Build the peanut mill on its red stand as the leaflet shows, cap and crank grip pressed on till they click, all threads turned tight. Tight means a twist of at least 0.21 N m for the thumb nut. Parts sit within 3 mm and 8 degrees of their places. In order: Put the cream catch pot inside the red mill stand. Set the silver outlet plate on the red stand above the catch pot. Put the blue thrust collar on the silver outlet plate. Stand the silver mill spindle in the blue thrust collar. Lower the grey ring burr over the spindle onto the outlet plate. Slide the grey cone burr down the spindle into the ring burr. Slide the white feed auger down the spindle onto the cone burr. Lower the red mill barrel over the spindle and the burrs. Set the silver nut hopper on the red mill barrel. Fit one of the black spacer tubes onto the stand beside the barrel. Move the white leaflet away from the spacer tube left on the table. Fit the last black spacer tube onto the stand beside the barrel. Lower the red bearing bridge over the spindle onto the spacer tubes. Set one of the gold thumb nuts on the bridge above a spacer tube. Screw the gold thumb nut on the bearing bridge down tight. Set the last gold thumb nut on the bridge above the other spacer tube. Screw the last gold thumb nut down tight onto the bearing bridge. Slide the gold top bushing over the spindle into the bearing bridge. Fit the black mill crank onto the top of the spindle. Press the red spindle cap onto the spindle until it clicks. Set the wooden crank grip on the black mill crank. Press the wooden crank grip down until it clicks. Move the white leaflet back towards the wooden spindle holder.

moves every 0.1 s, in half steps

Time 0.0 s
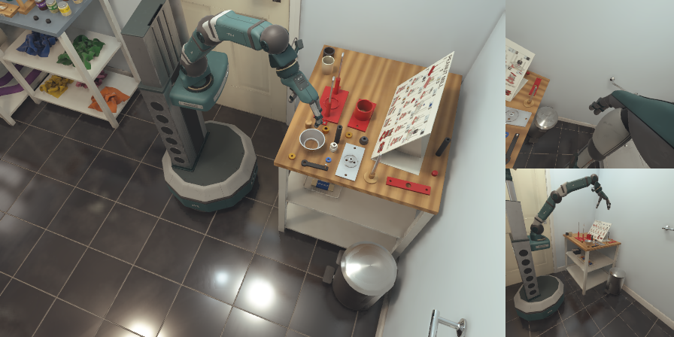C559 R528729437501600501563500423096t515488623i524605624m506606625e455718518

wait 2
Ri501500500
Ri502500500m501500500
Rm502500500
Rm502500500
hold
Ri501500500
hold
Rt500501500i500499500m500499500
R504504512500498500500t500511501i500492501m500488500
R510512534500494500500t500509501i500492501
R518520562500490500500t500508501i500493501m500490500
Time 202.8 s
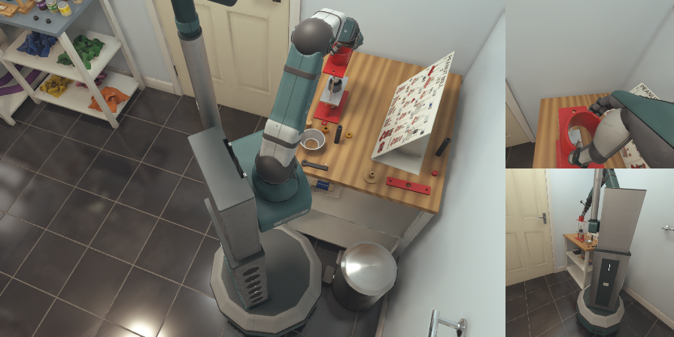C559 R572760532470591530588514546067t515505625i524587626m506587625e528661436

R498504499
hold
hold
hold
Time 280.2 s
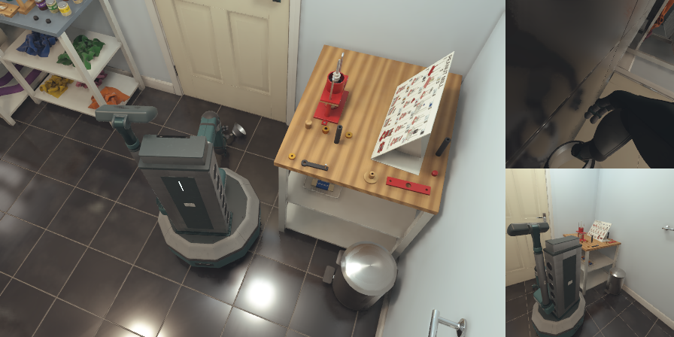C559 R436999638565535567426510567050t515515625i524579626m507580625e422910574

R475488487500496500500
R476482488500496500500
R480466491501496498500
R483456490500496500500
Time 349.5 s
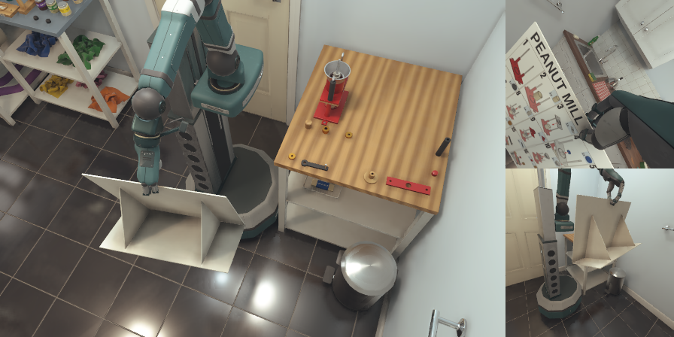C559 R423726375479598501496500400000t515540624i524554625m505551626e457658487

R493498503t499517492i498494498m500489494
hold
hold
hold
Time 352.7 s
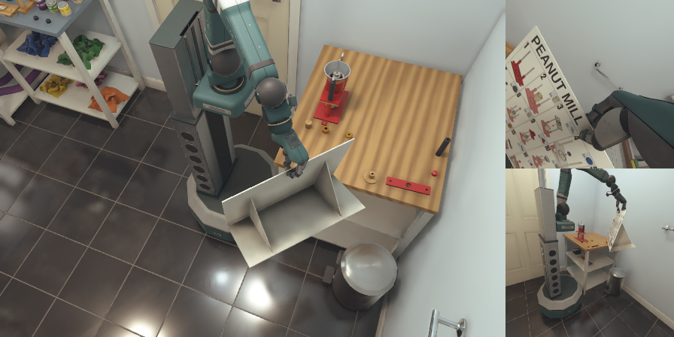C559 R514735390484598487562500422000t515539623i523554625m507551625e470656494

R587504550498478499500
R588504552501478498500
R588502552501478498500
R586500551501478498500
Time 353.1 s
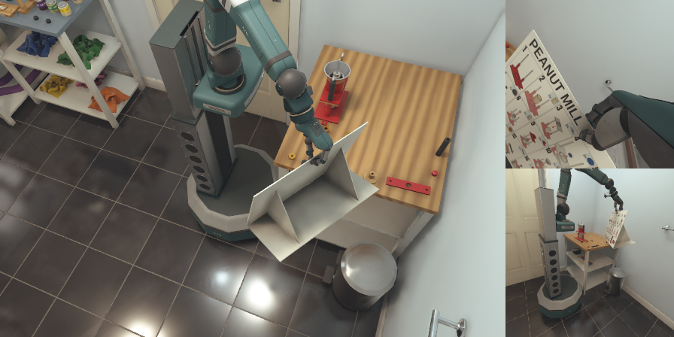C559 R534736400486598484575500434000t515539623i523554625m507551625e471656496

R586500551501478498500
R587500554501478498500
R586500556501478498500
R584498557501480498500
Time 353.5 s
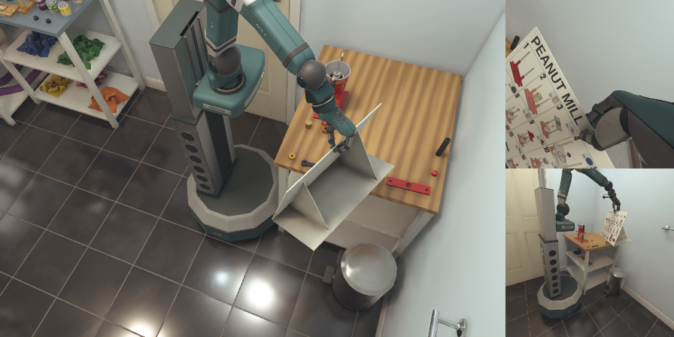C559 R551737411489598482584500446000t515539623i523554625m507551625e474657495

R583500556501480498500
R583502556500480500500
R582502558500480500500
R582504561500480500500
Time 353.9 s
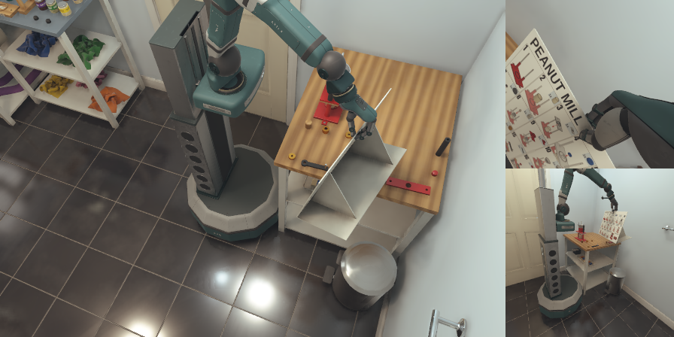C559 R567737421491598481591500459000t515539623i523554625m507551625e479658494

R581504562500480500500
R578506563501480498500
R575504563500482497500
R574506565501482498500
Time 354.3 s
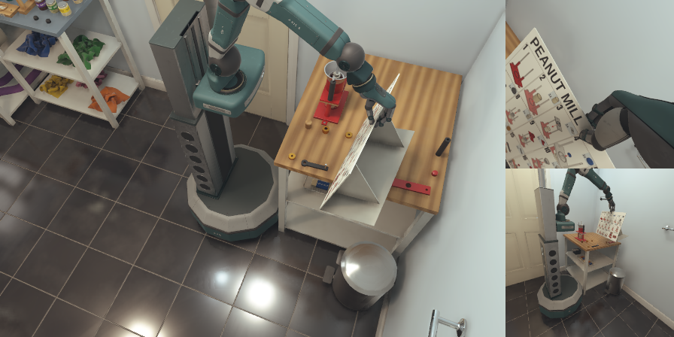C559 R581738432493598480595500470000t515539623i523554625m507551625e486659493

R572504568500482500500
R570506571500482500500
R567506575501482498500
R563506577501482498500
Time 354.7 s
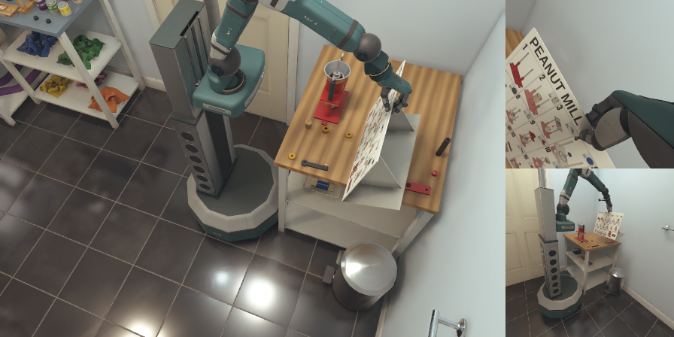C559 R597740447496598480599500484000t515539623i523554625m507551625e493661493

R561506577500482500500
R558506580498482499500
R555506581500482497500
R553504584501484498500
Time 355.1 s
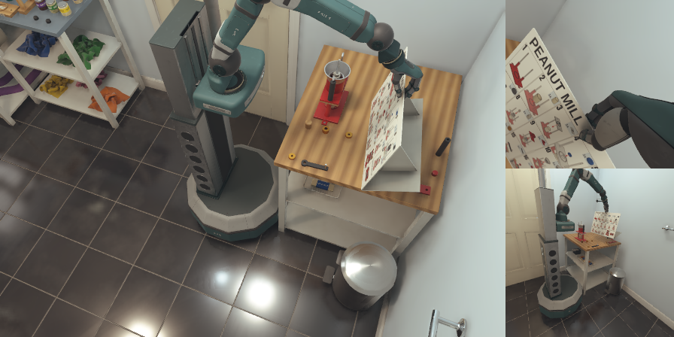C559 R609742462499598479600500497000t515539623i523554625m507551625e500664495

R550506585500484500500
R546506587500482500500i500495498m498490494
R542506589500484500500
R540506589501484498500
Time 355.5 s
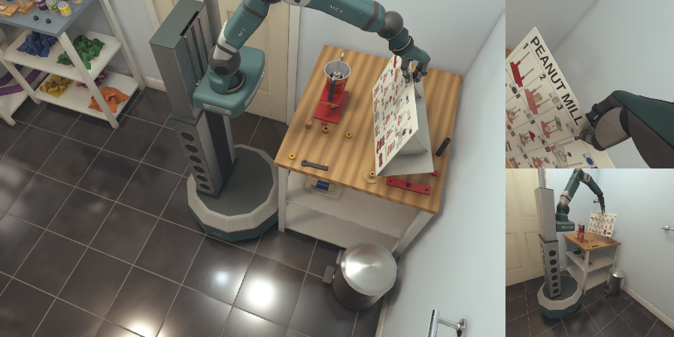C559 R619743479501598479600501509000t514539623i524554625m505551625e506667499

R538504591501484498500
R536506591500484500500
R533506592500484500500
R530506592501484498500
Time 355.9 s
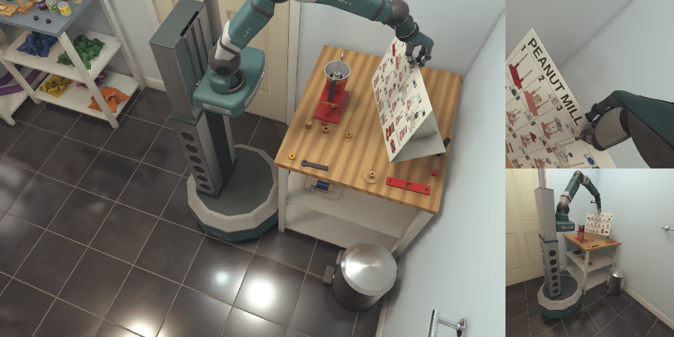C559 R627745497504598480598501520000t514539623i524554625m504550625e512670503

R530508592501484498500
R528516591501484498500
R527534583500486500500
R522548569500488500500
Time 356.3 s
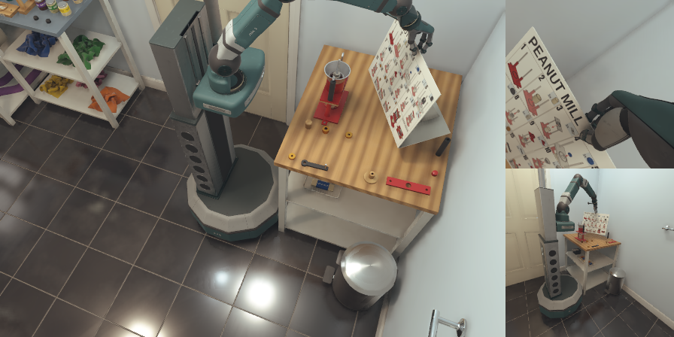C559 R633749515506598480595500531000t514539623i524554625m504551625e518674509

R513564541
R504566518
R498546503501500498500
hold
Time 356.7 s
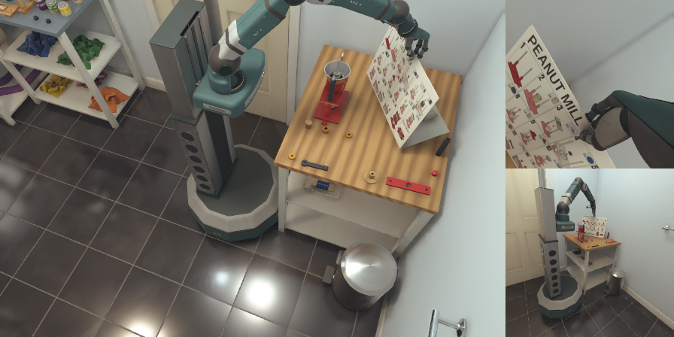C559 R635761520507598481594500534000t514539623i524554625m504551625e522678511

hold
hold
hold
hold
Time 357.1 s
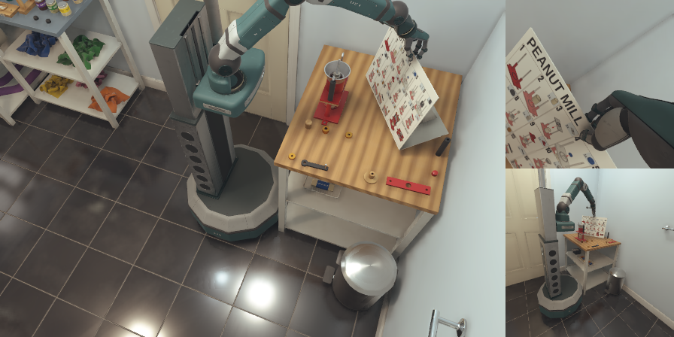C559 R635761520507598481594500534000t514539623i524554625m504551625e522678511

hold
hold
hold
R498516499
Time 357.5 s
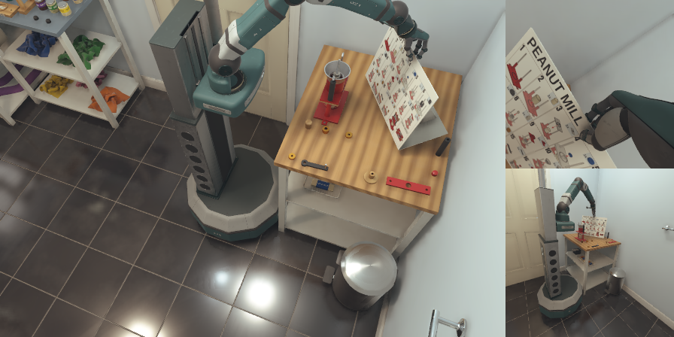C559 R634761520507598481594500534000t514539623i524554625m504551625e522678511

R501534498
R515538503
R529528511500498500500t498517493i498494498m501489494
R540520516
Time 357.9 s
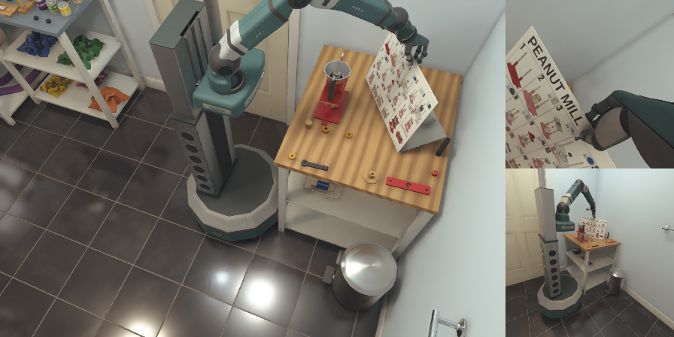C559 R637768521507598481594500534000t514539623i524554625m505551625e526682511

R546518518
R549518517500498500500m499490495
R546520518
R542520517500498497500
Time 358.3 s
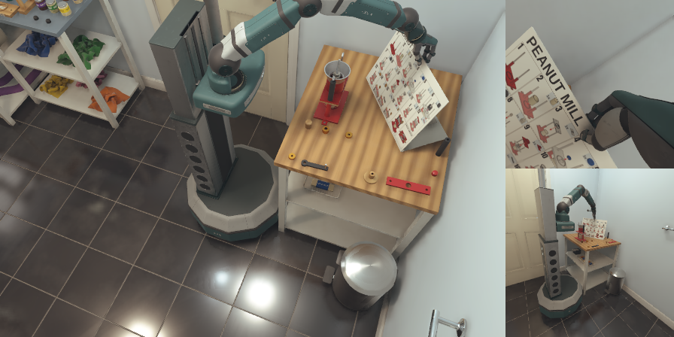C559 R647772524507598481594500535000t513540623i523554625m505551626e534692513

R534520514500498497500m500488494
R531520512
R526520511500498500500
R517516507
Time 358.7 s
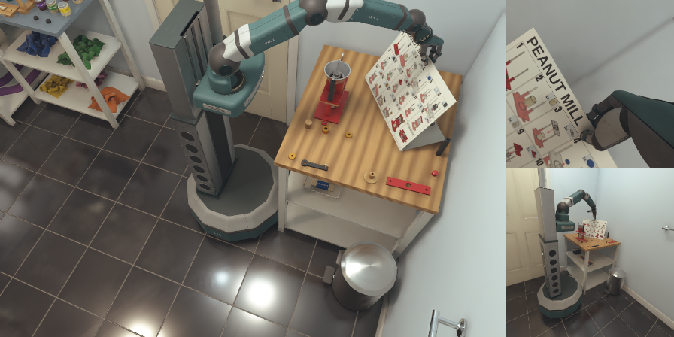C559 R654775527508598481593500536000t513540623i524554625m506552626e539701514

R505508503
Rt500516494m499488492
hold
R499504502t500512496i499495498m501490495
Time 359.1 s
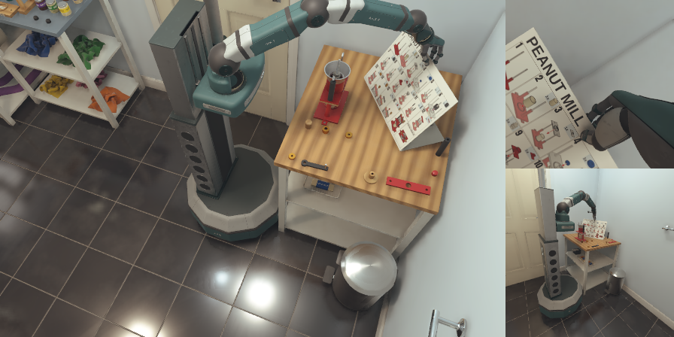C559 R655776527508598481593500537000t512540623i524554625m502552626e540702514

Rt501504499i500498500m504496499
Rt501499500i500501500m502501500
Rt500497500i500503500m500503500
Rt500495500i500504499m499505499
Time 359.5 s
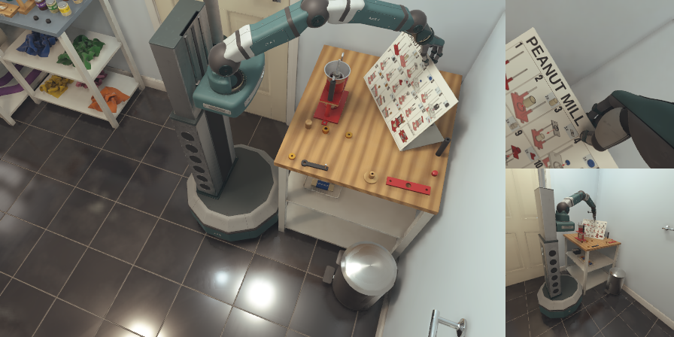C559 R655776527508598481593500537002t513538623i524557626m505554627e540702514

Rt501481500i500516499m500520499
Rt501481501i500520499m500521498
Rt501487501i500520499m501519498
Rt501495501i499510500m501506500
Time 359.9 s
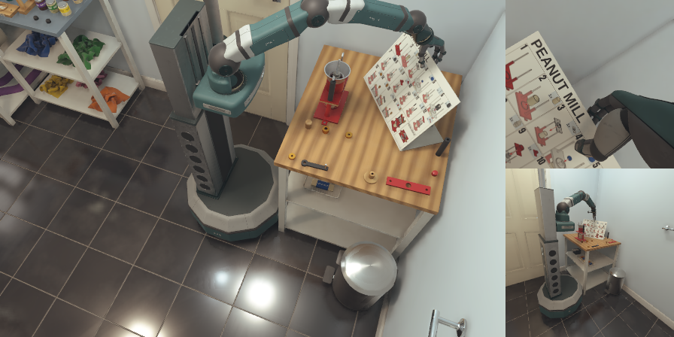C559 R655776527508598481593500537040t514520624i524576624m505575625e540702514

Ri500500501m501500501
R500496500i500495501m501497501
R500478500
R500458500
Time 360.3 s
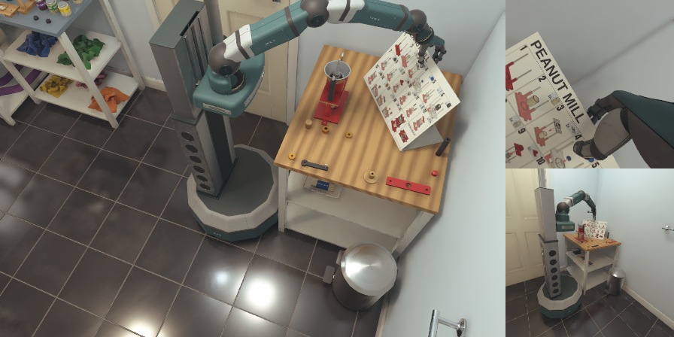C559 R655775527508598481593500537041t515519625i524575625m507575626e540702514

R498446499i500499500
R498450499
R501468498
hold
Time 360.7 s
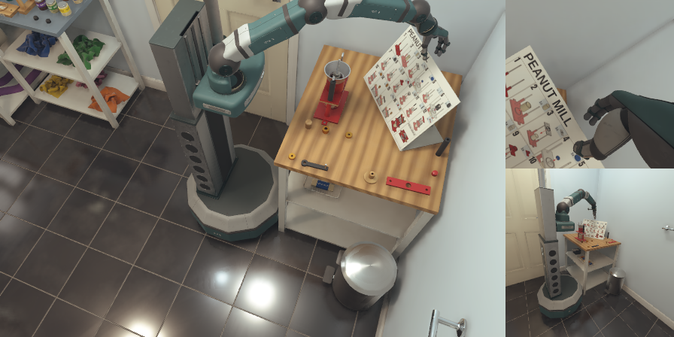C559 R655765527508598481593500537040t515519625i524575625m507575626e538699514

hold
hold
R503500482506508499500
R508502461511518498500
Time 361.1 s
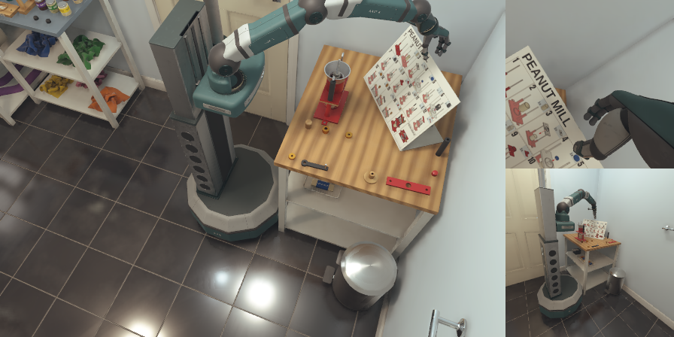C559 R655765526508598481594499535040t515519625i524575625m507575626e538699514

R514504442514526498500
R516504433517530497500
R516504428518534496500
R515504427519534494500
